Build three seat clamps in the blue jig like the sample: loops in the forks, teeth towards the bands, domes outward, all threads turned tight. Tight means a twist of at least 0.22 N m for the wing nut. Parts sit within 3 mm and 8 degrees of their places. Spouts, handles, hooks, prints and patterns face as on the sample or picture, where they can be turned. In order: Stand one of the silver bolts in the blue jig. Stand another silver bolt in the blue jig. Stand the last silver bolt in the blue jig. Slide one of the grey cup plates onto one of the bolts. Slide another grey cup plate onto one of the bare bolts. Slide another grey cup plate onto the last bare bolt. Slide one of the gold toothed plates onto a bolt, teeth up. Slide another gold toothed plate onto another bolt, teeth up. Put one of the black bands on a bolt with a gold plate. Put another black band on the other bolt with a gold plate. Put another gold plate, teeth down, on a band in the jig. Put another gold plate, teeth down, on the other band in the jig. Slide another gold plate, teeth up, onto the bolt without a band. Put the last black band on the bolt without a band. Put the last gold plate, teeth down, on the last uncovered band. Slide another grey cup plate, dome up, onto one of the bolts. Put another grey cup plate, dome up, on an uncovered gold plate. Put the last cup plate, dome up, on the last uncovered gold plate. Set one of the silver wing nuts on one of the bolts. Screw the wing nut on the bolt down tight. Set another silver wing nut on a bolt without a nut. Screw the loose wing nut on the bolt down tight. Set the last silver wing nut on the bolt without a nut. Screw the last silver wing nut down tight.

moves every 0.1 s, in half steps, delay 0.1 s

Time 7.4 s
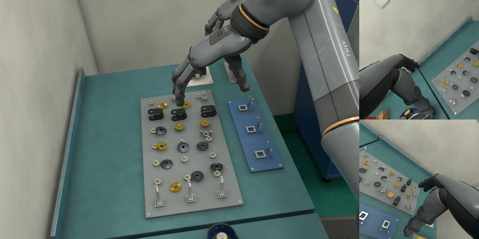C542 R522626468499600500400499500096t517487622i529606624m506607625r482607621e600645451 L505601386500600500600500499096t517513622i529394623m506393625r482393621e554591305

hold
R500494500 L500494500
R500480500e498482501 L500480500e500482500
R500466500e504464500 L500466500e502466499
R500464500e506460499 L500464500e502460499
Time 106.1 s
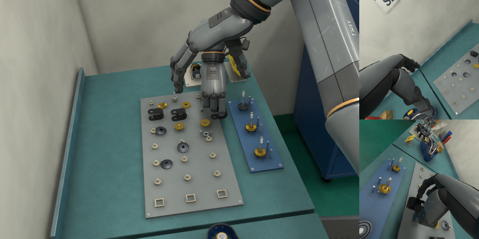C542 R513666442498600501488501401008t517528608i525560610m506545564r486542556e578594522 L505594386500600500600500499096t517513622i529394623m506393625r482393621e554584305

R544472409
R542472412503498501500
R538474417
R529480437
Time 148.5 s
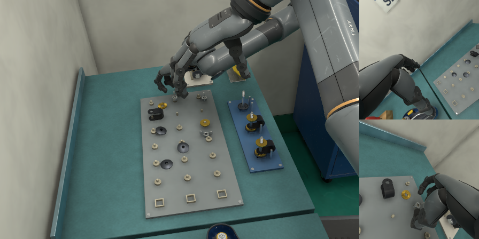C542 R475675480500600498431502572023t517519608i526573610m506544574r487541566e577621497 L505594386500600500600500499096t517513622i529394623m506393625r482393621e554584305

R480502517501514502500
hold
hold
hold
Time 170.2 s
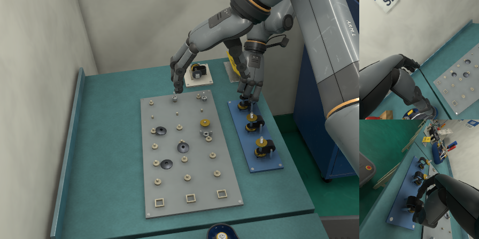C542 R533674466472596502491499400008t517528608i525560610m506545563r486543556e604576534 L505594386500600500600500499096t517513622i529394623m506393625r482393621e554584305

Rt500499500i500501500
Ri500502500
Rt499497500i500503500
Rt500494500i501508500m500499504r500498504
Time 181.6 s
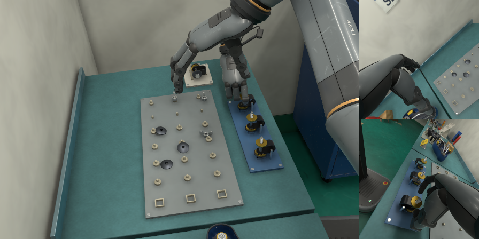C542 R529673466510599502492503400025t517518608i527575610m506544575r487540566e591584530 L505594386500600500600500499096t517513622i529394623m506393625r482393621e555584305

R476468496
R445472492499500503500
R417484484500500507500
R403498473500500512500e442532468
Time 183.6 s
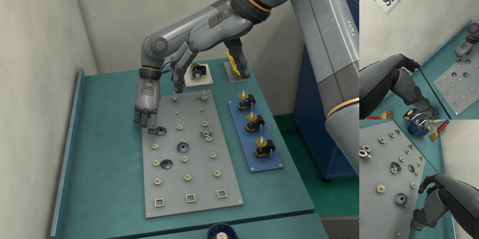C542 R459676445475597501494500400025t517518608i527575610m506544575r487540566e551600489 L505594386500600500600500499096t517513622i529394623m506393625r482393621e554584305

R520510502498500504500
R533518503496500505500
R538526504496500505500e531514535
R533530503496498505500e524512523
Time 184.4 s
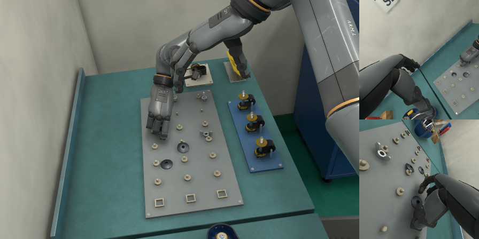C542 R466684446471596498494496400025t517518608i527575610m506544575r487540566e557605495 L505594386500600500600500499096t517513622i529394623m506393625r482393621e554584305

hold
hold
hold
Rt501502500i500498500
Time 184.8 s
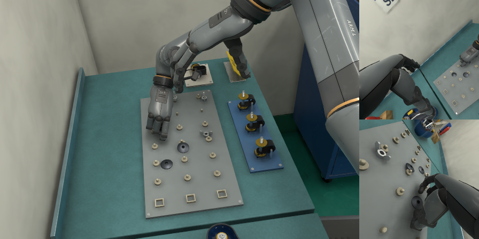C542 R466684446470596498494496400025t517518608i527575610m506544575r487540566e557605495 L506594386500600500600500499096t517513622i529394623m506393625r482393621e554584305

Rt500505499i499494499
hold
Rt500504500i500495500
Ri499495500
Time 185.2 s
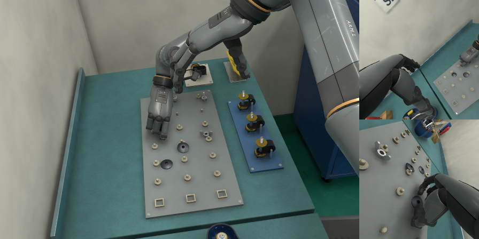C542 R466684446471596498494496400018t517522607i526569609m506544575r487540566e557605495 L505594386500600500600500499096t517513622i529394623m506393625r482393621e554584305

Ri499495500
Rt500502500i499495500
Rt500499500i500499500
Rt501502499i500498499m500500498r500500499
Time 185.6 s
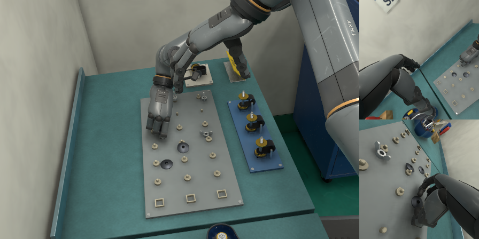C542 R466684446471596498494496400015t517523608i526566610m506544575r487540566e557605495 L505594386500600500600500499096t517513622i529394623m506393625r482393621e554584305

Rt501503499i500497498m500500497r500500497
Rt501505498i500495498m500500497
Rm500500497r500500497
Rm500500497r500500497
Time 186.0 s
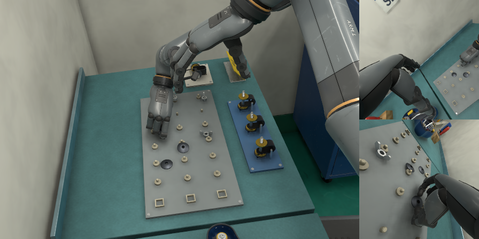C542 R466684446471596498494496400015t517524608i526566610m506544571r487540563e557605495 L505594386500600500600500499096t517513622i529394623m506393625r482393621e554584305

Rm500500497
Rt500503499m500500497r500500497
hold
R500490500m500500497r500501498
R500474500
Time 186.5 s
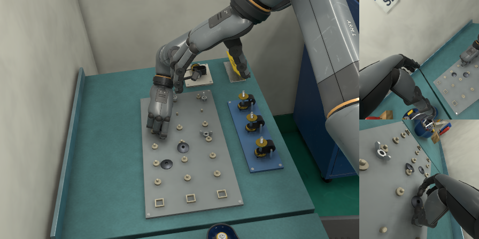C542 R466684446471596498494496400014t517524608i526566610m506544567r487541559e558605495 L505594386500600500600500499096t517513622i529394623m506393625r482393621e554584305

R516464492
R541462479501500497500
R570468468500500493500
R587472457499500491500
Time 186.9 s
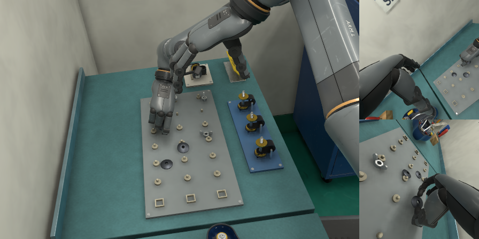C542 R470678444471596498494496400014t517524608i526566610m506544565r487541559e560603501 L505594386500600500600500499096t517513622i529394623m506393625r482393621e554584305

R595480452498500489500
R597480451500500488500e530488536
R597478451500498488500
R597478451500498488500
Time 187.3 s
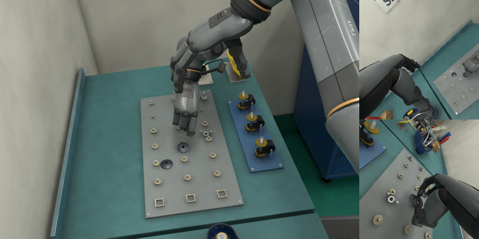C542 R490673434478598498494497400014t517524608i526566610m506544565r487541559e568601510 L505594386500600500600500498096t517513622i529394623m506393625r482393621e554584305

R597480451499500487500
R597478451499500487500
R593478453500500488500
R590480455501500490500
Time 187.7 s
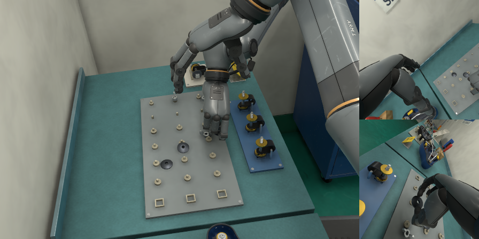C542 R513667422488599498494497400014t517524608i526566610m506544565r487541559e575601515 L505594386500600500600500499096t517513622i529394623m506393625r482393621e555584305

R574484463
R554488473500498496500
R531494485
R510498494
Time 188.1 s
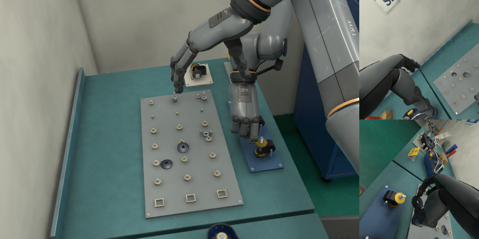C542 R527665416491600498494497400014t517524608i526566610m506544565r487541559e577603516 L506594386500600500600500499096t517513622i529394623m506393625r482393621e555584305

hold
hold
R515502505501500497500
R530506507501502494500
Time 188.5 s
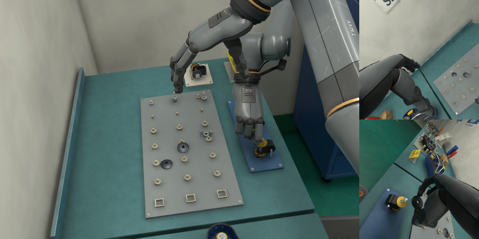C542 R528664415492600498494497400014t517524608i526566610m506544565r487541559e578603516 L505594386500600500600500499096t517513622i529394623m506393625r482393621e555584305

R536510508500502493500
R529512508501500494500
R517510504
R504508500
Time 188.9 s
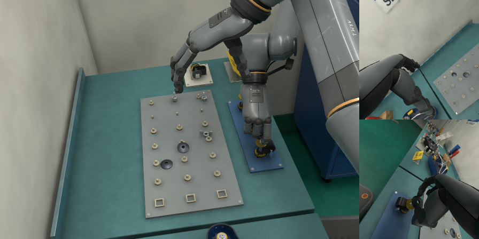C542 R535667417496600499494498400014t517524608i526566610m506544565r487541559e581604518 L506594386500600500600500499096t517513622i529394623m506393625r482393621e555584305

R498506497
R498504497
R499504498
R500504500
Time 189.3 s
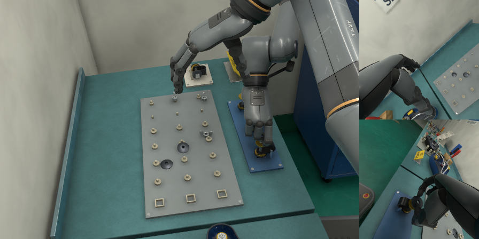C542 R535668416496600499494499400014t517524608i526566610m506544565r487541559e581604517 L505594386500600500600500499096t517513622i529394623m506393625r482393621e555584305

R500504500
R500504500
hold
hold
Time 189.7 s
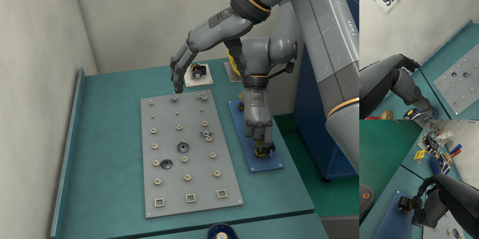C542 R535669416496600499494499400014t517524608i526566610m506544565r487541559e581605517 L505594386500600500600500499096t517513622i529394623m506393625r482393621e555584305

hold
R500512500
R500522500
R500518500
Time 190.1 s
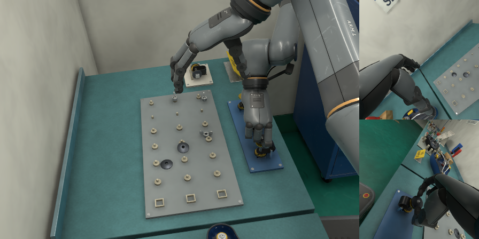C542 R535671416497600499494499400014t517524608i526566610m506544565r487541559e581605517 L505594386500600500600500499096t517513622i529394623m506393625r482393621e555584305

hold
hold
hold
Rt501502499i500497498
Rt500499500i500499500
